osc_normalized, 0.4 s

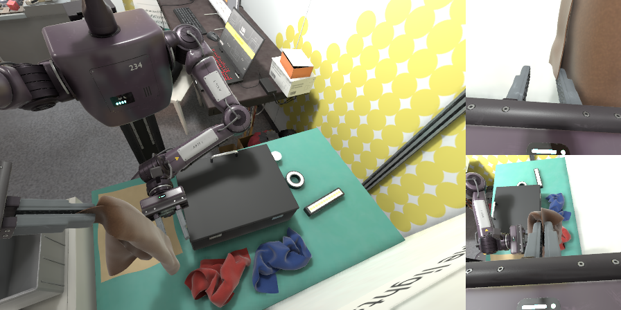R 582 -163 558, 16 75 -64, 98 -21 0, 3. L 580 -78 279, 99 -14 0, -14 -99 0, 37. Base. Camera 764 -74 848, -46 35 -82, 55 83 6

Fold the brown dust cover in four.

[0.000, -0.001, 0.000, 0.000, 0.000, 0.000, 1.00, 0.006, 0.001, 0.106, 0.000, 0.000, 0.000, 0.33, 0.000, 0.000, 0.000]
